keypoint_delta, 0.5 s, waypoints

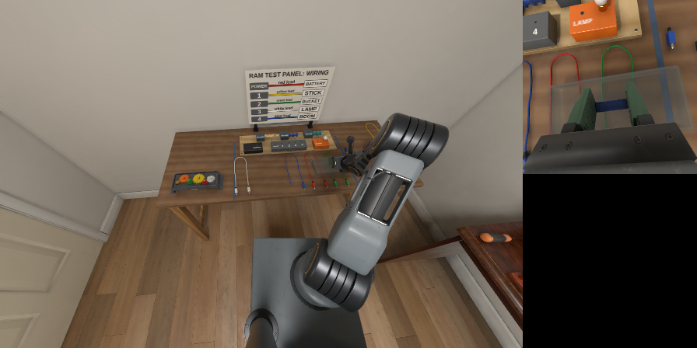R 368 666 551, -9 70 70, 99 -1 14, 43. Base. Camera 724, 0 82 58, 100 0 0

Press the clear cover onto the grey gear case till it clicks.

R459421493509500502491501500 B500500500
